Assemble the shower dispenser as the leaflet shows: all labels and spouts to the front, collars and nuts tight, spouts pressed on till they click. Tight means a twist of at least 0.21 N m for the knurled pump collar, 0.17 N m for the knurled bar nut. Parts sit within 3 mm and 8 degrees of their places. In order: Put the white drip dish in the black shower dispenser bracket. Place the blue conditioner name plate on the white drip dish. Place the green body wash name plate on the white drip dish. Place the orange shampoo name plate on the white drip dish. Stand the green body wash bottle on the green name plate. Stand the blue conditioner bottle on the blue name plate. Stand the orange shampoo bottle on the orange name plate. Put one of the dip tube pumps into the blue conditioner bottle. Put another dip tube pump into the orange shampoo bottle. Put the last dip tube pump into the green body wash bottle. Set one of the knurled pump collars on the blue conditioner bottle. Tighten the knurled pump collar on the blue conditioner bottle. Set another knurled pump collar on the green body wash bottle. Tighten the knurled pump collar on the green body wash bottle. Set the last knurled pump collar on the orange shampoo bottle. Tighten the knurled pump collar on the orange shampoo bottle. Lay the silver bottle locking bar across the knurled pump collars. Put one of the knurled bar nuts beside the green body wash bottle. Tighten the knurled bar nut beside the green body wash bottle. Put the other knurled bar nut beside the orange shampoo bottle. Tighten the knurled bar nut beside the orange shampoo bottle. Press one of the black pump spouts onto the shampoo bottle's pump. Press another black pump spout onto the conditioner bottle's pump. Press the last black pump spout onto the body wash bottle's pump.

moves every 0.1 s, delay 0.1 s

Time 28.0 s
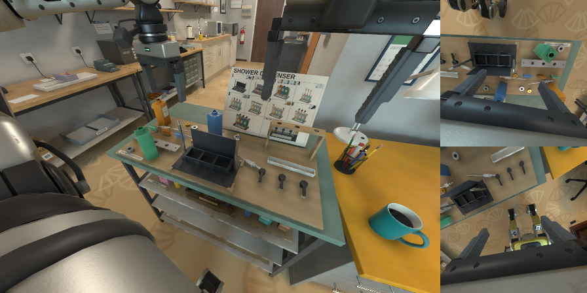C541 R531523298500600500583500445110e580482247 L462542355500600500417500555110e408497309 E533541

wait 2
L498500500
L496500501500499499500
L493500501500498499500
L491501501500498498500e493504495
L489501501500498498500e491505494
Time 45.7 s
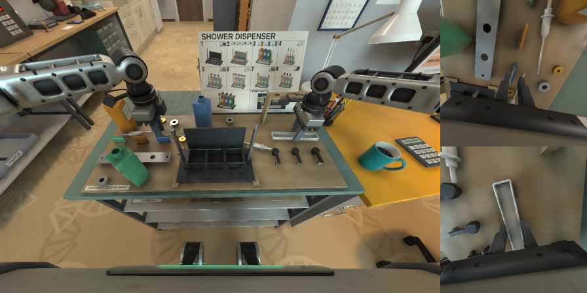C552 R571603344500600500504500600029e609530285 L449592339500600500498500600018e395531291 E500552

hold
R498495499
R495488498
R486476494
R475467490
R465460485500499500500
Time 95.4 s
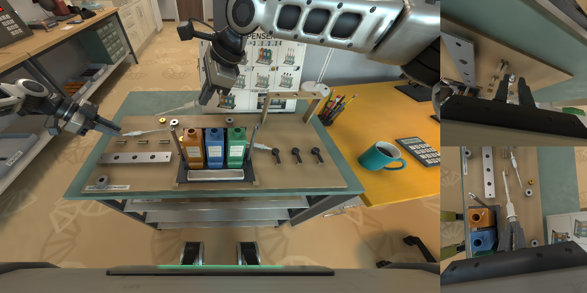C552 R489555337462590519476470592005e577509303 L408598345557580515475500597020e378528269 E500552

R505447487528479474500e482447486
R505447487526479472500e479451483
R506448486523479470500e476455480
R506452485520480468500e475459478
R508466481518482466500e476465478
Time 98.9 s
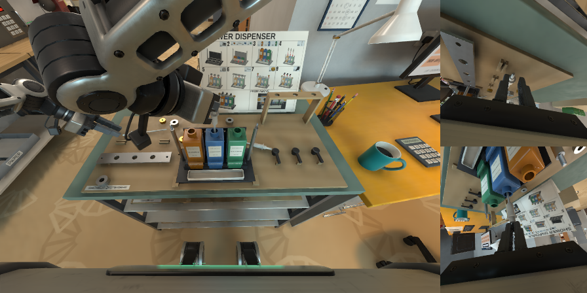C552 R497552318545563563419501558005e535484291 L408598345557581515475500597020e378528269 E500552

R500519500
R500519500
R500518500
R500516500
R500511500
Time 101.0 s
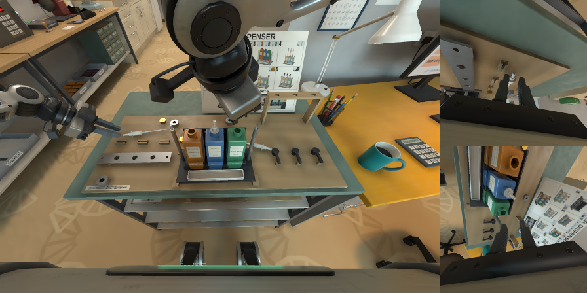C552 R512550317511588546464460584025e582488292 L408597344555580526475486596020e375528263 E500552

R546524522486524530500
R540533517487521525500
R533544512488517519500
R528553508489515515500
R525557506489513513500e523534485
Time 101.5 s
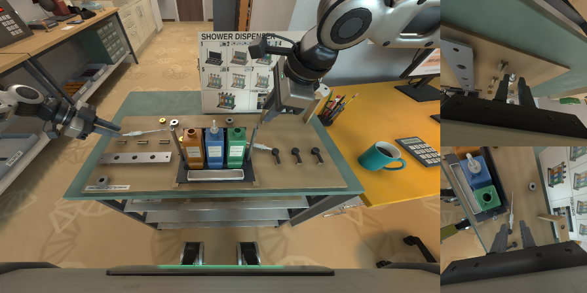C552 R533567326480595526516477596025e611512281 L408597344555580525475487596020e375528263 E500552

R524557505490512512500e517528486
R520553504491511510500
R515546503492509508500
R507533503495505505500
R502520502498502502500
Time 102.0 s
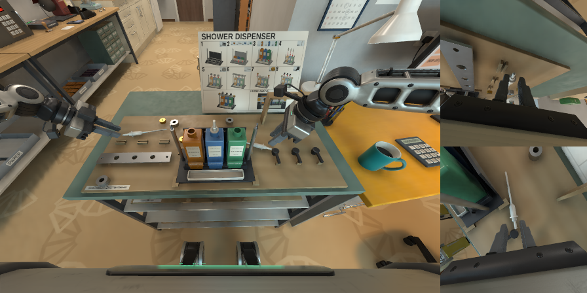C552 R543592328467593516536497593025e616523277 L408597344555580525475487596020e375528263 E500552

R499508501
hold
hold
hold
hold
L505506502
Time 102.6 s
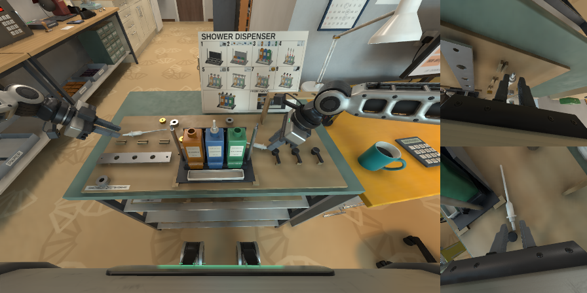C552 R543598329466593515538499593025e616525278 L408597344555580525475487596020e375528263 E500552

L510512505501501501500
L510512505
L507509503
L504505501
L501502500500499500480
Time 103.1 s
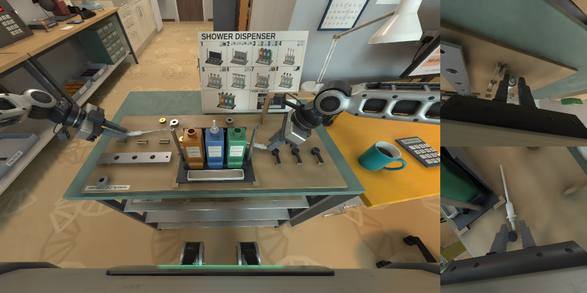C552 R543597329466593515538499593025e616525278 L412602346554580526476486596020e377529266 E500552

L500500500
L500500500500500500500
L500500500
L500499500
L501494500500500501500
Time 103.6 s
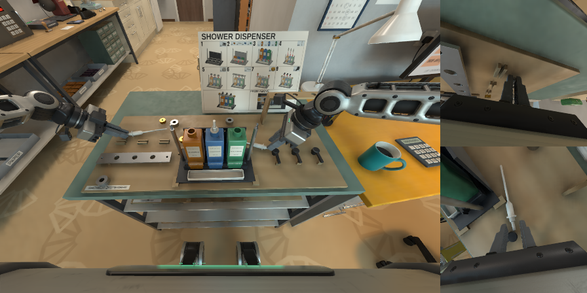C552 R543597329466593515538499593025e616525278 L412602346554580526476486596005e377529266 E500552

L503488500501501502500
L509478498504502507500
L516469496507504513500
L526461494510506520500
L534457493511508525500e500476496
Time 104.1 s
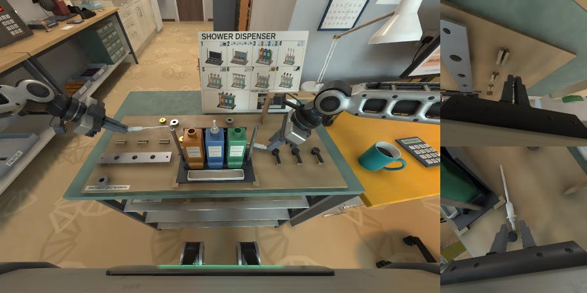C552 R543597329466593515538499593025e616525278 L416593345547584529480478596005e375526262 E500552

L537455493511509528500
L536455493510510530500
L536455493509510531500
L536454492507509531500
L537453491504509530500e540452537
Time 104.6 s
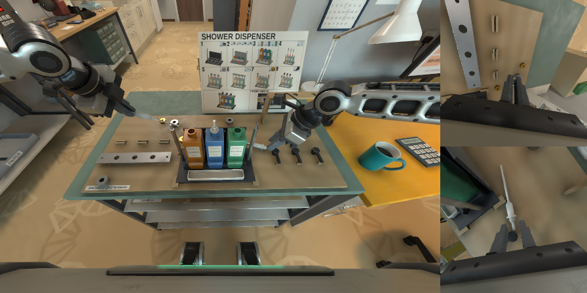C552 R543597329466593515538499593025e616525278 L435570341507591542514458589005e380511268 E500552

L537453491502509529500e550449534
L539454489501507526500
L541457486500506522500
L542459483499505519500
R500500500 L543461479498504517500
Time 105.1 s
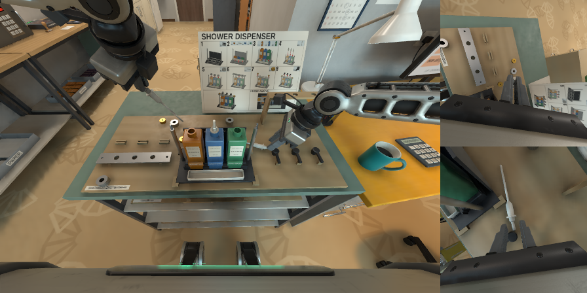C552 R543598329466593515538499593025e616525278 L457543334467581548548470583005e411483285 E500552

L543465474497504518500e562468502
L541471471497504521500e569464489
L536480472497503520500e568467480
L528490476496503517500e556480482
L516499485497502511500e534493492
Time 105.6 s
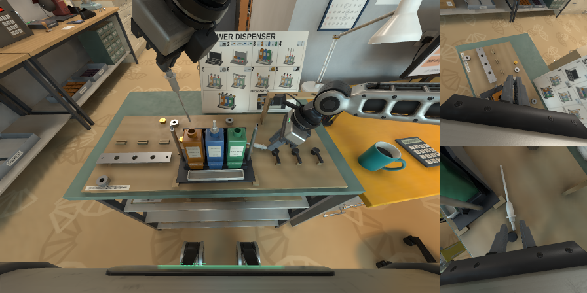C552 R543598329466593515538499593025e616525278 L478528320444568547559493580005e444468280 E500552

L507504494499501505500e516500499
L502504499
hold
hold
hold
L500501500e503498498
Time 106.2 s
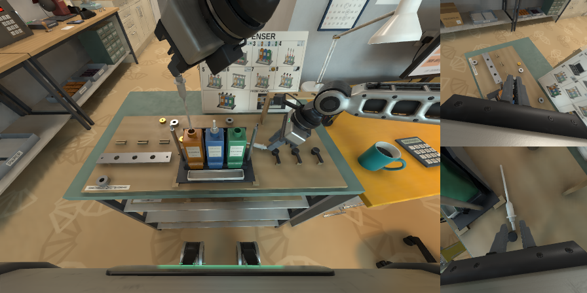C552 R543598329466593515538499593025e616525278 L481529317439564547561499580005e448468279 E500552

L501502501500500501500e506497496
L501504501e507499497
L501507501501500501500e507501499
L501512500e509500499
L501518500e510502501
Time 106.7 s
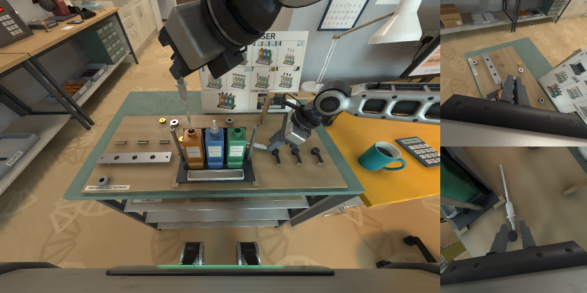C552 R543598329466593515538499593025e616525278 L481531318439563548561499580005e451467278 E500552

L500526500e510506506
L500533500
L500535500500500500500
L500534500
L500529500e508515515
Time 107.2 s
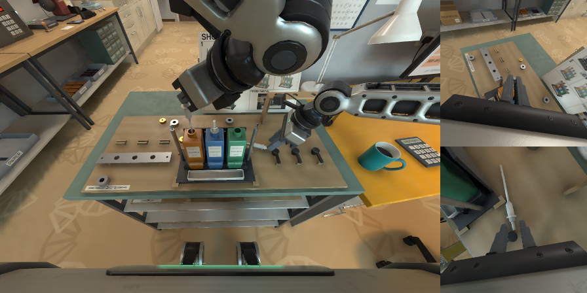C552 R543598329466593515538499593025e616525278 L482547318438563547560499580005e457472283 E500552

L500523500
L500520500
L500519499
L500518500
L500517500
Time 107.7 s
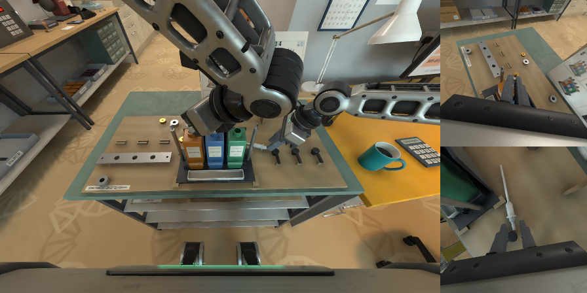C552 R543598329466593515538499593025e616525278 L482558318438563548560499580005e460477288 E500552

L501511500
L500506500
hold
hold
hold
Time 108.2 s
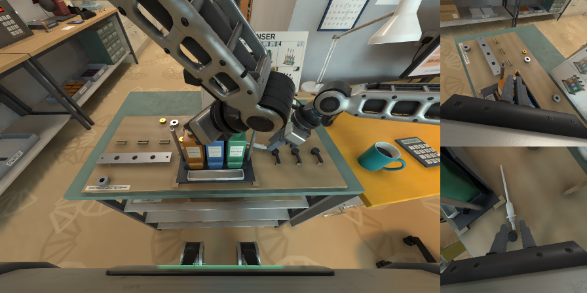C552 R543598329466593515538499593025e616525278 L482563318438562548561499580005e462480290 E500552

L500501500500500500511
R500501500 L500500500
R497507501 L503497498
R495514501499500500500 L505492496500499499500
R495515501 L503487499503495494500
R496511500 L497482504505489488500
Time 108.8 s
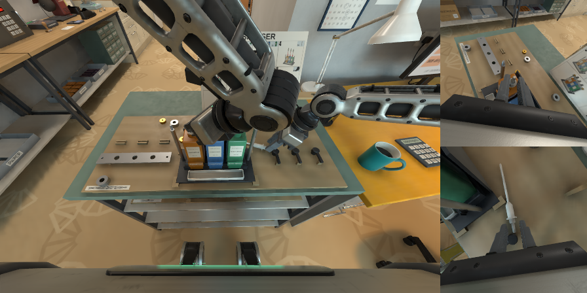C552 R542602329466593514538500593025e614527280 L483561317438563547560498580016e461479289 E500552

R497506500 L485480513508482480500e463485494
R499502500500500500474 L475481523511475474532
L469489532512470471500
L468499537511467471500
L469511540510465473500
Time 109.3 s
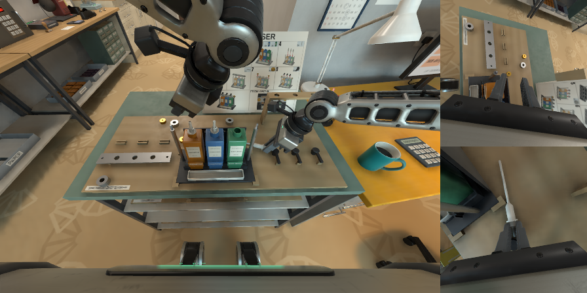C552 R541604329466593514538500593011e614528281 L474553326450578538521469593046e442474287 E500552

L471521541508464474500e459527513
L476531537506463475500e463538518
L481538533504462477500e469543519
R500495500501500499500 L487543528502461478500
R500487501502499498500 L490546526500460480500
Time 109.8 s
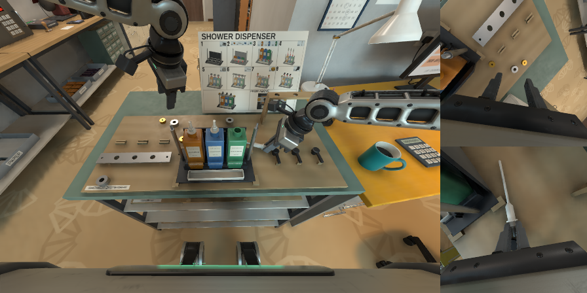C552 R541603329466593514538500593011e614527280 L460567347473594519437468571048e419494296 E500552

R497473502506495493500 L492547525498459481500
R494460502511490486500e491475508 L492547525497459483500
R491449503516484478500e483463514 L493544521496464486500
R489442504519481472500 L495538517496472489500
R489438505518479468500 L498527511498483493500
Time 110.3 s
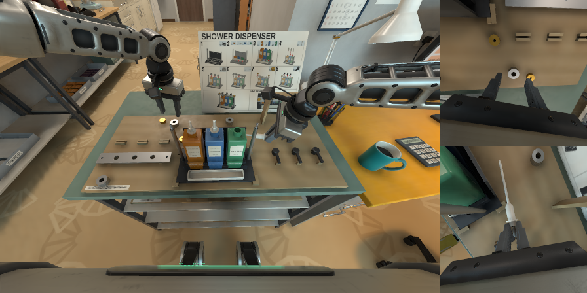C552 R538584331486595528518475595011e608513285 L455591360496600502401496511048e418514303 E500552

R488437505516479465500 L499517505499492497500
R487437504513480464500e449448514 L501508501500497499500
R485437502511482463500e444448508
R479440498508484464500e439454503
R472445493505487465500e435460498
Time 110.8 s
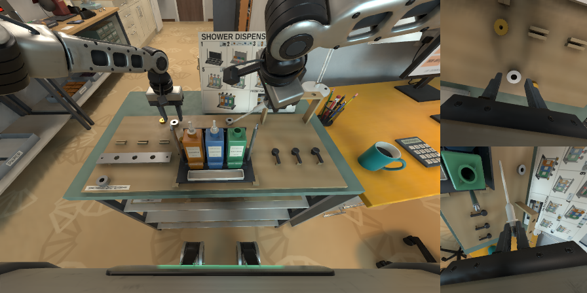C552 R531551332529579553460459582011e581487291 L454598362500600500400500498048e419518304 E500552

R467452486503489466500e428458486
R466459480501490467500e423455470
R471474475500493469500e429466467 L500499500
R479489475500495474500e445489482
R488501483500497483500e468503496
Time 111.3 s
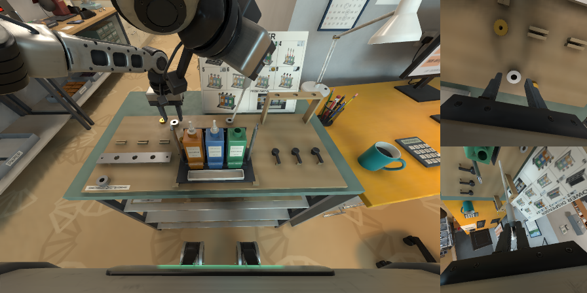C552 R515530323559551563431491572011e545470281 L455598362500600500400500498048e419518304 E500552

R494506492499498492500
R498505497
hold
R500500500500500500500
hold
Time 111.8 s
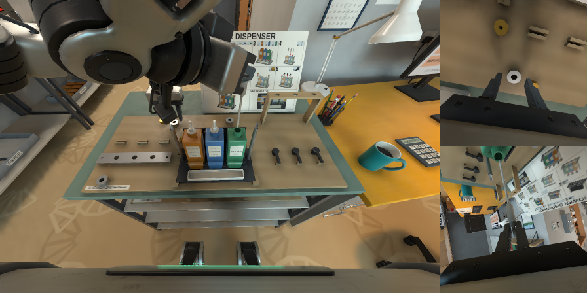C552 R513531319563544564428500570011e541471281 L455598362500600500400500498048e419518304 E500552

hold
R501501500
R501503500
R501507500e495500499
R500512500500500499500e491500498
R500521500e487503499
R500529500e484507502
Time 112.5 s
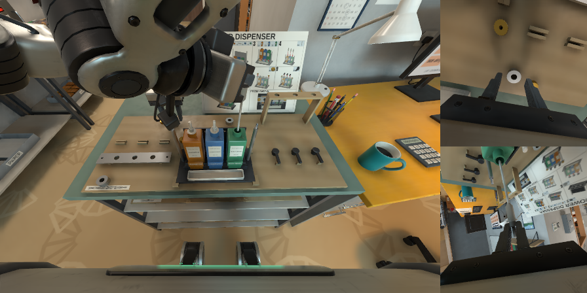C552 R513537319563543564428501570011e538472281 L454598362500600500400500498048e419518304 E500552

R500535500e484513507
R500538500e487520515
R500535500e489521517
R500529500e489517512
R500525499
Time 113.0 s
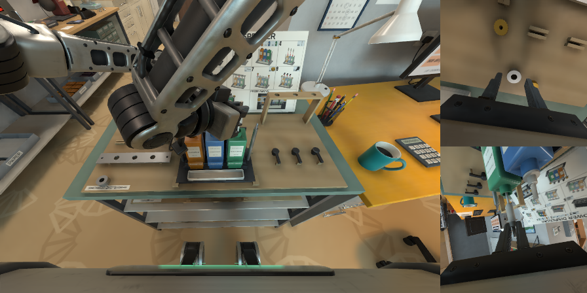C552 R513555319563543564428501570011e530481287 L454598362500600500400500498048e419518304 E500552

R500522500
R500520500
R500518500e496515509
R500513500e499512508
R500507500
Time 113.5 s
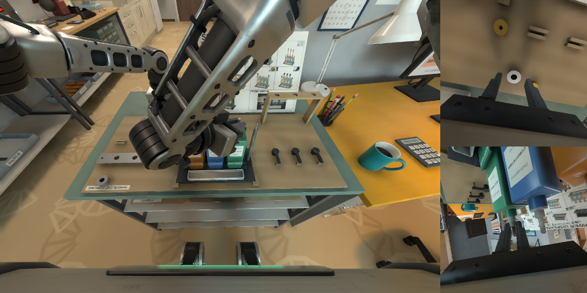C552 R513564319563543564428501570011e527487290 L455598362500600500400500498048e419518304 E500552

hold
hold
R500501500
hold
R500501500500500500511
hold
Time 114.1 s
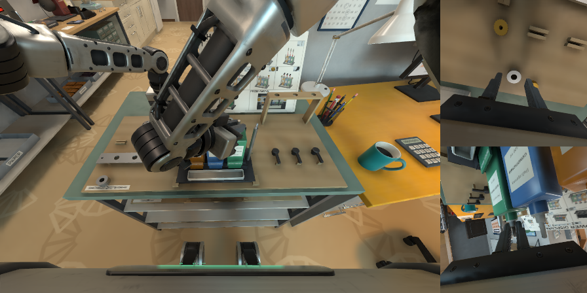C552 R513565319563543564428500570022e527488291 L454598362500600500400500498048e419518304 E500552

R500499500 L500501500
R497496497 L500507500
R495493492499500501500 L499514500
R495487484495500504500 L499515500
R498481477489499508525 L500511500501500500500
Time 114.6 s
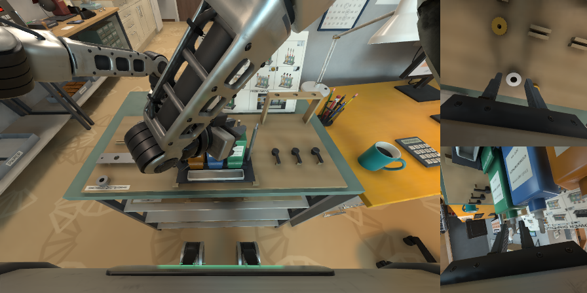C552 R512563317562545564428500570022e527488290 L454602362500600500400500498048e419520304 E500552

R509480479480498515500 L501505500
R521483487473497521500e585482506 L500502500500500500471
R530493502471496523500e600495504
R534501515471496524500e602515500
R538507522471496524500e600534496
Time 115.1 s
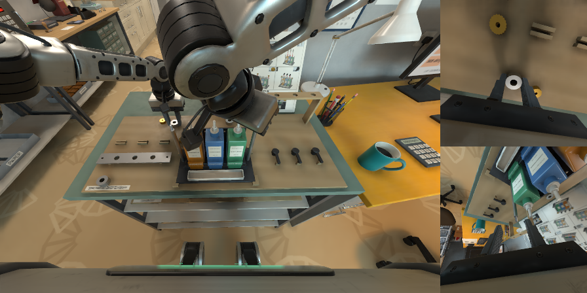C552 R522556313534587535423504564047e571482291 L454604362500600501400500499031e419521305 E500552

R541510526471495525500e590545490
R543519526476496522500e569546487
R543528524483497516500e548540487
R540536519491498508500e531532490 L500497499
R537541516e522526492 L500492499500499500500
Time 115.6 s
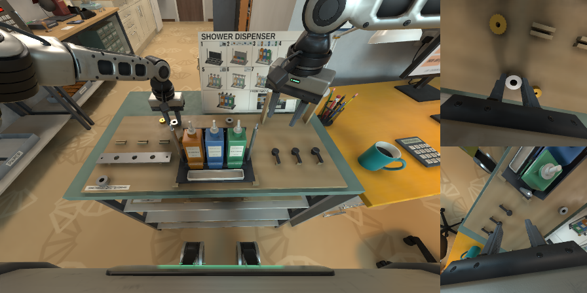C552 R542566324501600501419500558047e601500286 L454604362500600501400500499031e419521305 E500552

R530537512e515520494 L504482495500496500500
R522526508e509513496 L509471489500491500500
R512514504e505506497 L515460483500485500500
R505505502 L519454477500480500500
R501501500500500500500 L523452473499477500500
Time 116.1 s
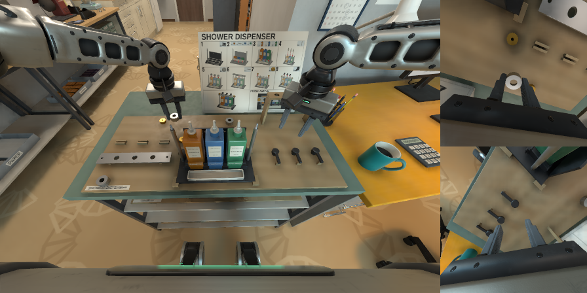C552 R554580329500600500418500558047e608510283 L459589357500600501402500482031e417513303 E500552

L524452471499475499500e500465488
L526455470499473499500e505465488
L529458469499470500500
L532461467499466500500
L534463466499462500500
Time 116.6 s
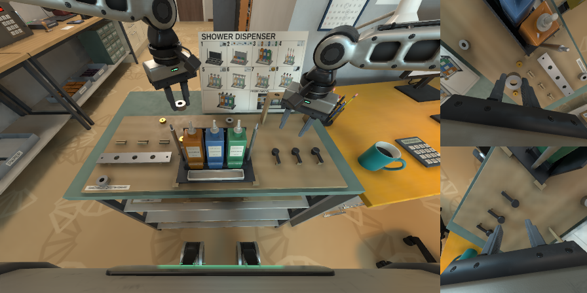C552 R554580329500600500418500558047e608510283 L475563339500600501427501432031e419491295 E500552

L535468465499462500500e520469487
L536475465499464499500e523470486
L534489468499471499500
L532506472499480500500
L525519479500488500500
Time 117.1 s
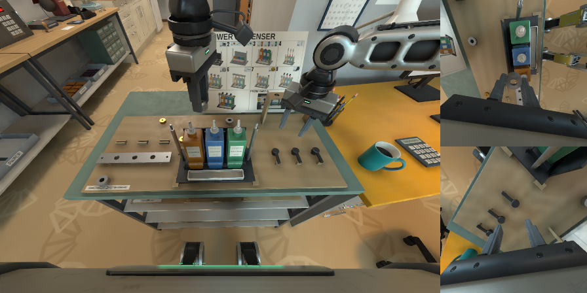C552 R554580329500600500418500558047e608510284 L491554323500600500473500404031e428479290 E500552

L516525487500494500500
L507524494
L502518499
L500510500
hold
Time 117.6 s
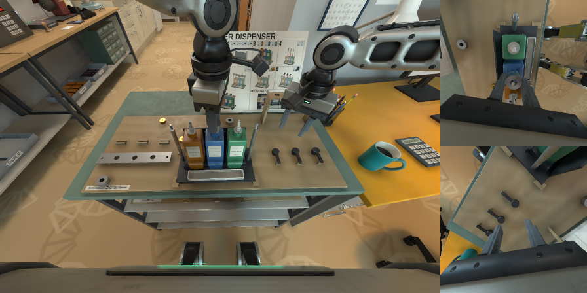C552 R554580329500600500418500558047e608510283 L497565318500600500480500402031e436481292 E500552

hold
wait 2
L499501501500494500500
L499503501501488500500e504495497
L500505501501486500500
L500505500500491500500
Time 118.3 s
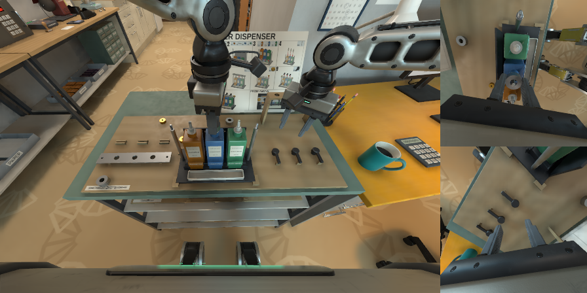C552 R554580329500600500418500558047e609510283 L497566318500600501491501400031e437480292 E500552

L500505500500516500500
L500504500500543500500e492513509
L500504500500556500500e490516510
L500504500500559500500e490517510
L500503500500560500500e491518510
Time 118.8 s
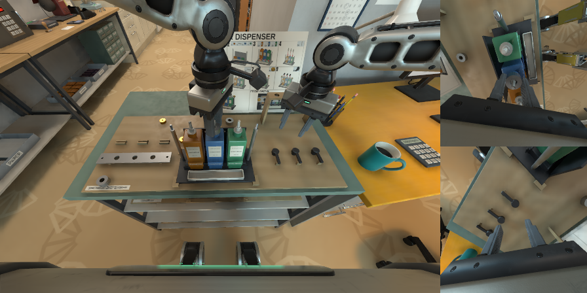C552 R554580329500600500418500558047e608510283 L497568318500600501439501420031e433486296 E500552

L500502500500560500500
L500502500500559500500e493516508
L500502501500559500500
L500502500500560500500e496515507
L500502500500560500500
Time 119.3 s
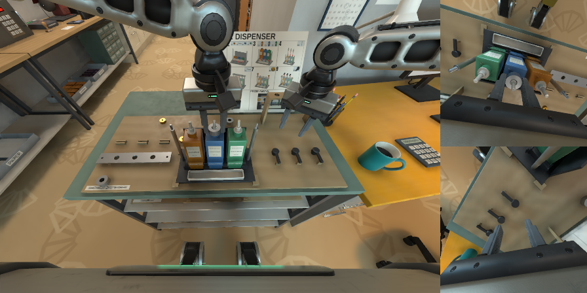C552 R554580329500600500418500558047e608510284 L497568318500600500401500517031e429494300 E500552

L500502500500559500500e496513505
L500502500500559500500
L500502500501560500500e497511504
L500502500501560500500
L500502501501560501500
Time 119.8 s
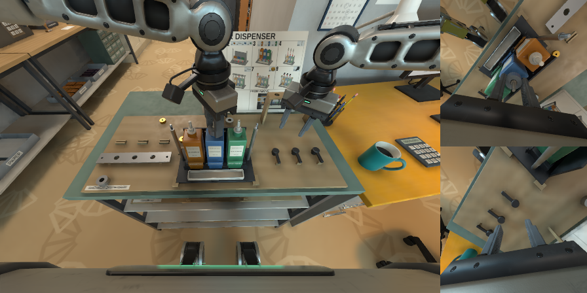C552 R554580329500600500418500558047e609510283 L497568318501600500470500595031e427501302 E500552

L500502501500560501500e499511504
L500502501500559500500
L500502500501559500500e498508502
L500502500501560500500
L500502500500560500500
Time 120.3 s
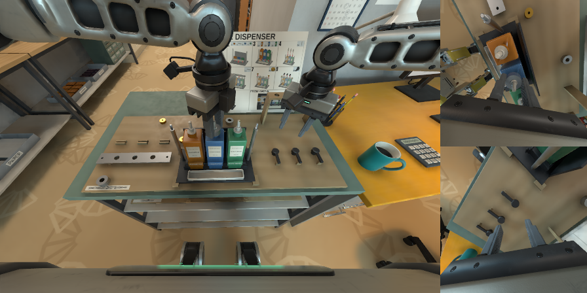C552 R554580329500600500418500558047e609510283 L497569318500600500571500571031e426506304 E500552

L500502500500560500500e498508502
L500502500500560500500
L500502500500560500500
L499502501500559500500e498507501
L499502501500559500500
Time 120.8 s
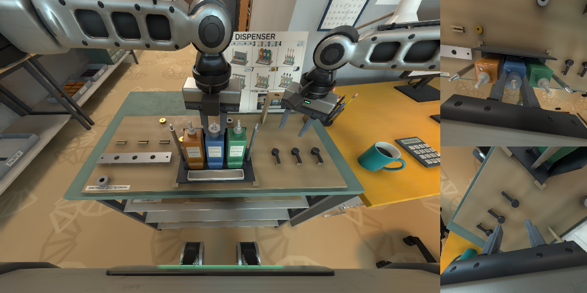C552 R554580329500600500418500558047e608510283 L497569318500600500595500470031e426511305 E500552

L500502500500556500500
L500502500500536500500
hold
L500502500500502500500
hold
